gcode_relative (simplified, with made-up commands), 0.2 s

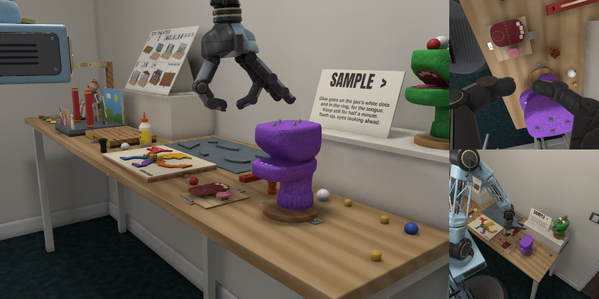R 491 81 204, 5 1 -100, 100 0 5, 22, tips 0 -24 158, 30 124 157, 0 21 160, -30 125 157. Camera 186 -746 313, 32 92 -22, 94 -33 -1

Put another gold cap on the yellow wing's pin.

G91 G1 X16.5 Y-48.1 Z14.0 A0.1 B0.2 C-1.1 S21.2
